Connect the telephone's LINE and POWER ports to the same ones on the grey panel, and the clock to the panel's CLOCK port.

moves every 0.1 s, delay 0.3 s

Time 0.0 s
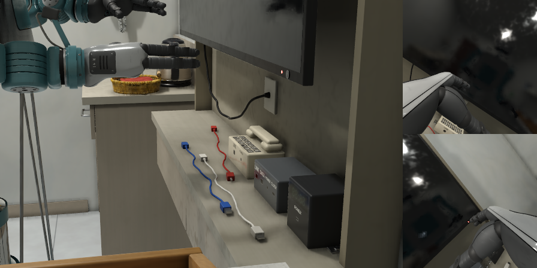C514 R485525473566510575576490435096t515488623i521606624m504606625e373511421 L466509562568518429426512433096t515512623i521394624m504394625e345518577

hold
B501503502
B504512508
B507524516
B511536524
B514546530
B515553534
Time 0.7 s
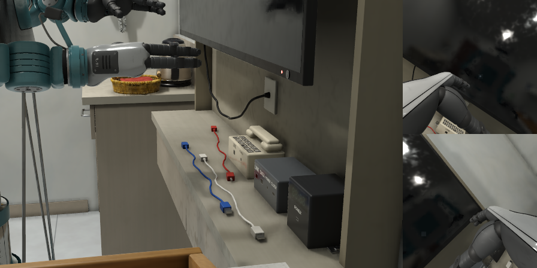C514 R486525477564509576577490437096t515488623i521606624m504606625e374511423 L465509566569519430428512432096t515512623i521394624m504394625e344518579

B516557537
B517559539
B517559539
B516556538
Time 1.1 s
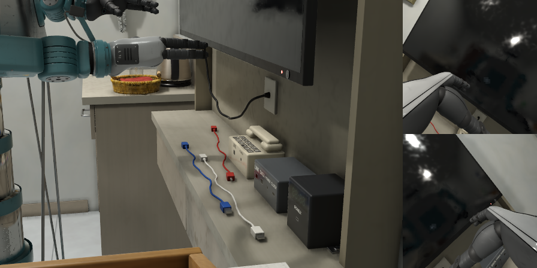C514 R488525510557510582582490444096t515488623i521606624m504606625e381511443 L459509597575519437434512425096t515512623i521394624m504394625e338518595

B514551534
B512543529
B510533522
B507522515
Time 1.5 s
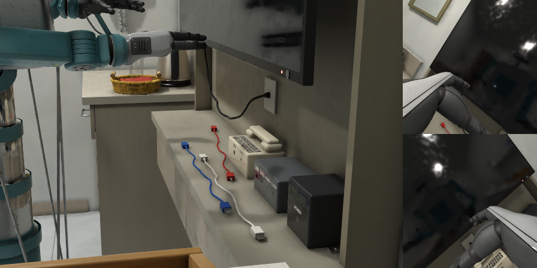C514 R487525549547510588588490454096t515488623i521606624m504606625e389511470 L447509632582518446444512418096t515512623i521394624m504394625e327518617

B503510507
hold
hold
hold
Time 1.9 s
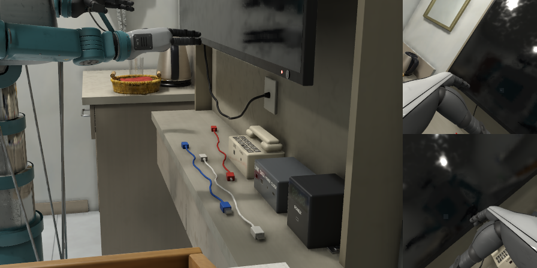C514 R484525570541510591591490460096t515488623i521606624m504606625e391511488 L439509650585518451449512415096t515512623i521394624m504394625e319518629

hold
hold
hold
hold
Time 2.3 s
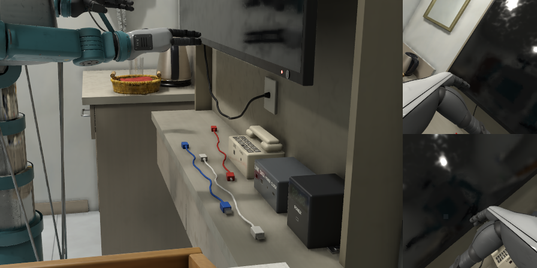C514 R484525569541510591591490460096t515488623i521606624m504606625e391511487 L440509649585518451449512415096t515512623i521394624m504394625e319518628

R500502500e499502501 L500503500
R500508500e497508503 L500508500e500507501
R500515500e496514505 L500515500e500514501
R500521500e498519503 L500521500e500518502
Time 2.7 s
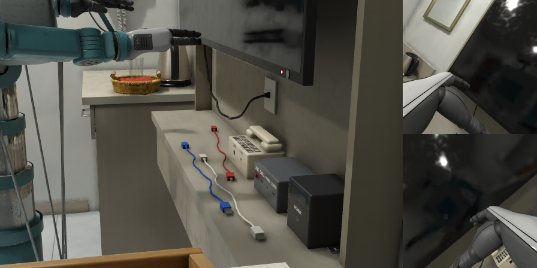C514 R484525569541510591591490460096t515488623i521606624m504606625e391511487 L439509649585518451449512415096t515512623i521394624m504394625e319518629

R500526500e501520501 L500526500e499519503
R500528500e503520499 L501527500e498519504
R500524500e502519500 L501523500e499519503
R500521500e500519500 L500521500e500519501
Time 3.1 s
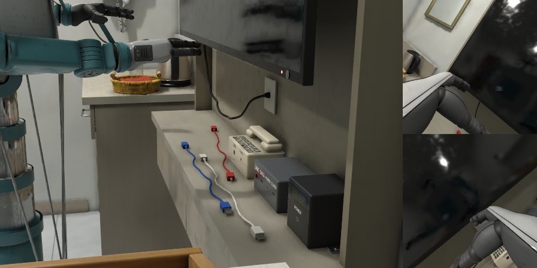C514 R484533569541510591591490460096t515488623i521606624m504606625e390517489 L439517649585519451449512415096t515512623i521394624m504394625e318522629

R500520500e500519501 L499520500e500519500
R500521500e501519500 L500522501e499519502
R500521500e501518500 L500522501e500519502
R500522500e501518500 L500522500e499518502
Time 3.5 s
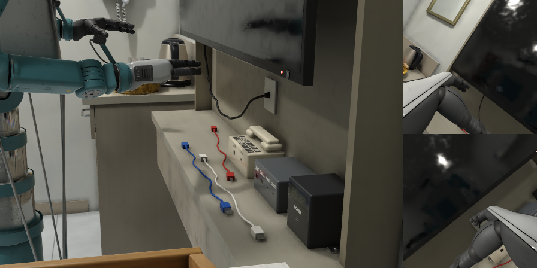C514 R484543569541510591591490460096t515488623i521606624m504606625e391525488 L440527649585518451449512415096t515512623i521394624m504394625e318531630

R500521500e501518500 L500521500e499518501
R500520500e501518500 L500520500e499518501
R500520500e500518501 L500519500e499518501
R500517500e498517502 L500517500e500518500
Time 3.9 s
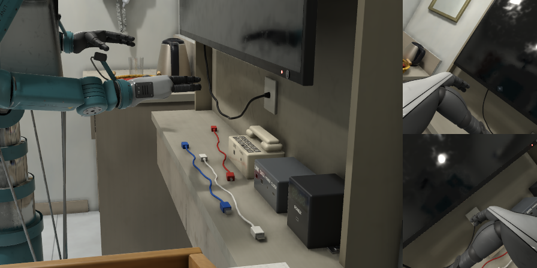C514 R484553569541510591591490460096t515488623i521606624m504606625e392533489 L440536649585518451449512415096t515512623i521394624m504394625e318539631

R500511500e496514503 L500511500e500516499
Re496508503 L500504499e500509499
hold
hold
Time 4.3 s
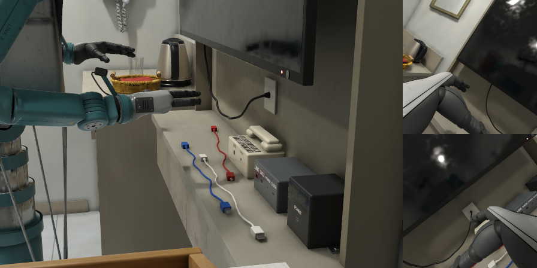C514 R484560569541510591591490460096t515488623i521606624m504606625e392540489 L440544649585519451449512415096t515512623i521394624m504394625e317546631

L500501500
hold
hold
Ri499500500m500493500
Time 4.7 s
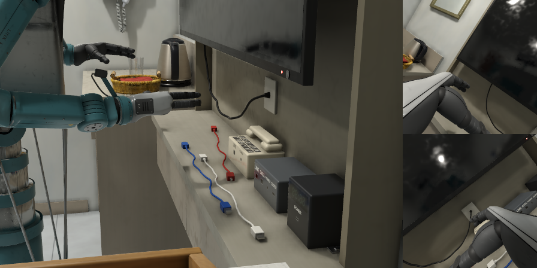C514 R484560569541510591591490460096t515488623i521606624m504606625e391542490 L439544649585518451449512415096t515512623i521394624m504394625e318549631

Ri497500500m500467494
Ri495500500m501444473
Ri495500500m502448456
Rm502470459
hold
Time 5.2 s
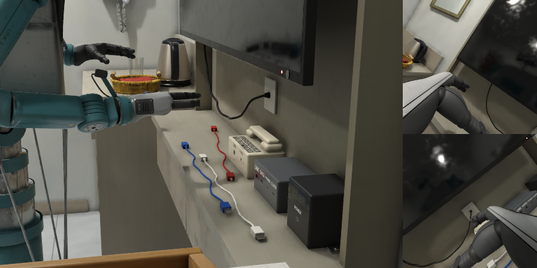C514 R484561569541510591591490460096t515488623i520606624m504596625e391542490 L440544649585518451449512415096t515512623i521394624m504394625e318549631

Rm500497492
Rm500499495
Rm500500496
hold
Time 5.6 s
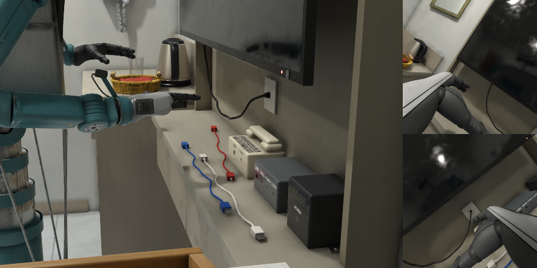C514 R484561569541510591591490460072t515488623i515605624m506544580e391542490 L440545649585518451449512415096t515512623i521394624m504394625e318549631

hold
hold
hold
hold
hold
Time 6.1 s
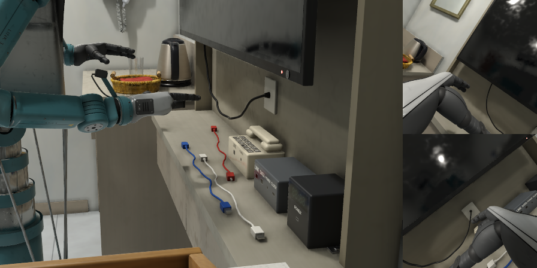C514 R484561569541510591591490460072t515488623i515605624m506544575e391542490 L440545649585518451449512415096t515512623i521394624m504394625e318549631

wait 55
Ri500498501
R501501497498500500500t500506502i500489502
R503502493495500501500t500511501i500483501
R506503487491499501500t500511501i500486501
R509504481488499501500t500512500i500490500
R511505476485499502500t500511500i500489500
R512506473483498503500t500512500i500489500
R511507472481498503500t500512500i500489500
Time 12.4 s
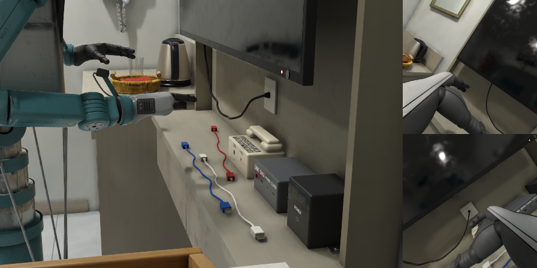C514 R485562566540517590591488461054t515497625i515590625m506544575e389542490 L439545649585518451449512415096t515512623i521394624m504394625e318549631

R512507471481498503500t500511500i500488500
R512507471481499503500t500510500i500495500e504504503
R512506472481499502500t500509500i500494500e510501489
R511506472481499502500t500505500i500498500e514498480
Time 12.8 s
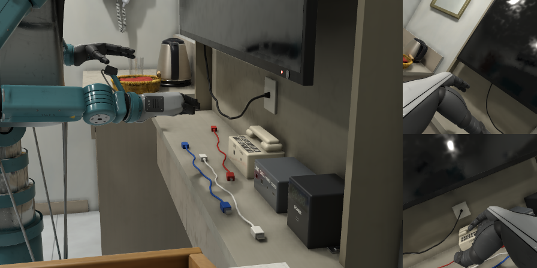C514 R490565555537539584593482468035t515510625i515578626m506544574e383542498 L439545649585518451449512415096t515512623i521394624m504394625e318549631

R511506473481498503500t501511498i502484496m500500499e516496475
R512506473481498503500t500501500i500498500m501500500e518493473
R512505473481499502500t500504499i500496499m501500500e518493477
R511505474481499502500t501518495i501486495m500500498
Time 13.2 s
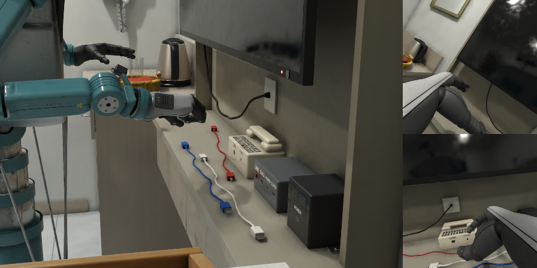C514 R495569542533562571594478475021t515521625i516570626m506544574e386543495 L440545649585518451449512415096t515512623i521394624m504394625e318549631

R510505474481498503500t499501500i499504500m499500500
R510505474481498503500
R511505474481498502500
R511505475480498502500t500495501
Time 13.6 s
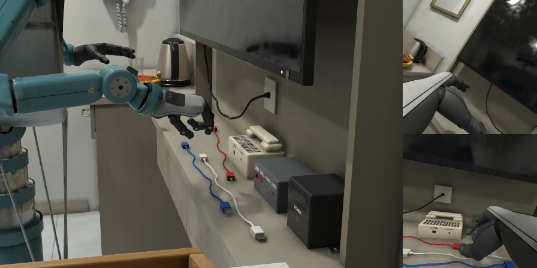C514 R500572530529581551596475484009t516528623i516561624m507544574e394540485 L440545649585518451449512415096t515512623i521394624m504394625e317548631

R511505475480499503500i500501501
R511505475481499503500
R511505475481498502500e515501495
R511505475481498502500
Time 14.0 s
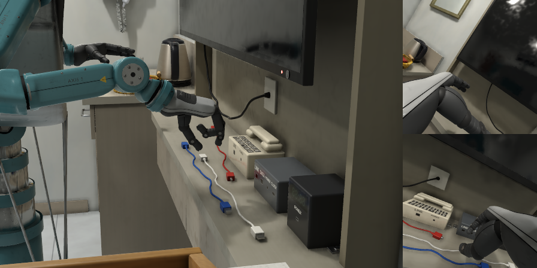C514 R504574518525593527597476494014t515526624i515568625m506544574e401539479 L440545649585518451449512415096t515512623i521394624m504394625e317548631

R511505475481499503500
R511505475481498503500
R511506475481498503500
R512506476481498502500
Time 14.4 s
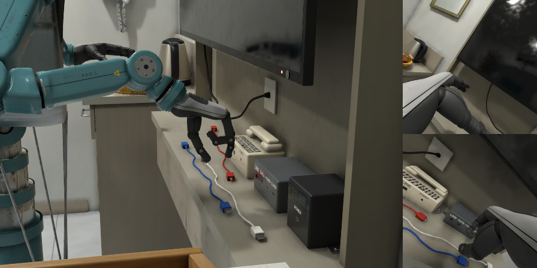C514 R508577506521598501598479503015t515526624i516568626m506544574e408539476 L440545649585518451449512415096t515512623i521394624m504394625e318549631

R513506476481498502500
R513506476481499503500
R512506476481499503500
R513506476481498502500
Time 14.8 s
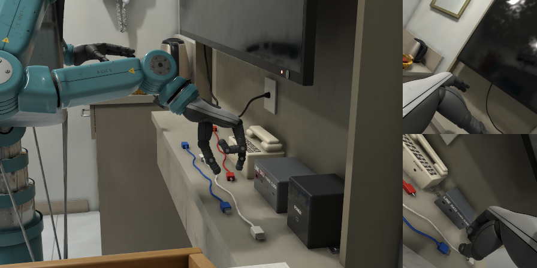C514 R513579494517595474598485510015t515526624i516568626m506544574e415537473 L440545649585518451449512415096t515512623i521394624m504394625e318549631

R513506476481498502500
R511506478483498502500
R510505482486499502500e513496497
R507503487490499501500
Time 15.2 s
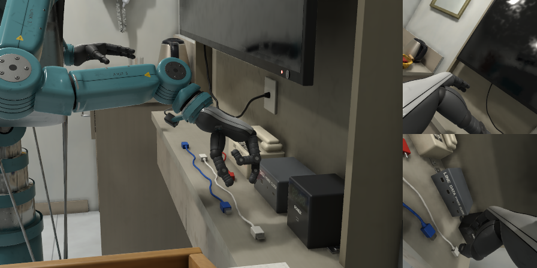C514 R519581483515585449598493516015t515526624i516568626m506544574e422536472 L440545649585518451449512415096t515512623i521394624m504394625e318549631

R505502492494499501500
hold
R500500499499500500500
hold
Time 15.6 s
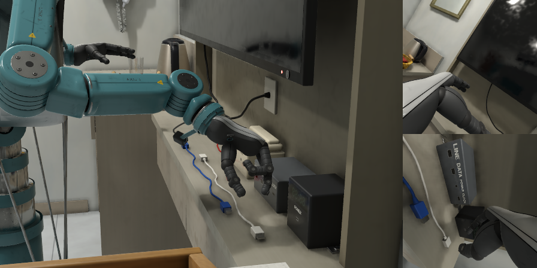C514 R523583474514572432598499519015t515526624i516568626m506544574e428535471 L440545649585518451449512415096t515512623i521394624m504394625e318549631

hold
hold
hold
hold
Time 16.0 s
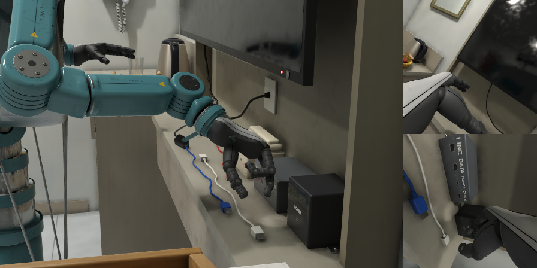C514 R523583473514571430598500519015t515526624i516568626m506544574e429535471 L440545649585518451449512415096t515512623i521394624m504394625e317549631

R501505499
R501511497
R501518495
R501522494
R501522494
R501520495
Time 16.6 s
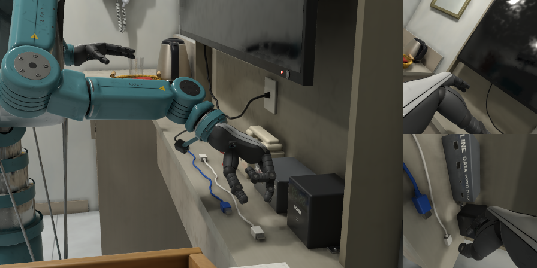C514 R524586472514571430598500519015t515526624i516568626m506544574e429535471 L440545649585518451449512415096t515512623i521394624m504394625e317549631

R501516497
R500513498
R500508499
R500505499
